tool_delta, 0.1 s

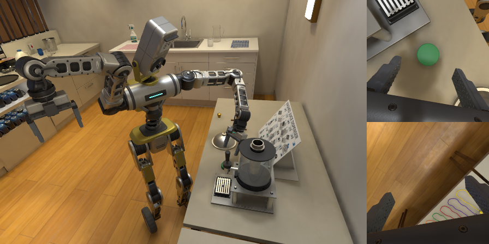R -430 379 572, 0 100 0, 81 0 59, 110. L 201 812 923, -31 93 -19, -52 0 85, 80. Base. Camera 941, -4 55 83, 100 8 0

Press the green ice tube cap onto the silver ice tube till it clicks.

R500500500 L488502535497498507500 B500500500
